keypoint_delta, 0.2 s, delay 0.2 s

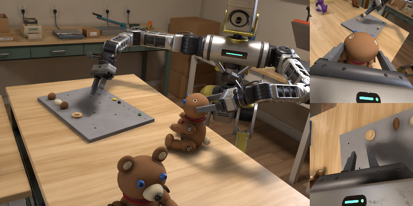R -207 513 1239, -21 77 -61, -70 32 64, 32. L 214 453 1052, -84 42 33, 37 0 93, 100. Base. Camera 625, 3 40 92, 100 -8 0

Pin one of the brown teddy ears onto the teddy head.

R427532512437511528439482538 L500500500497500491504500510 B500500500
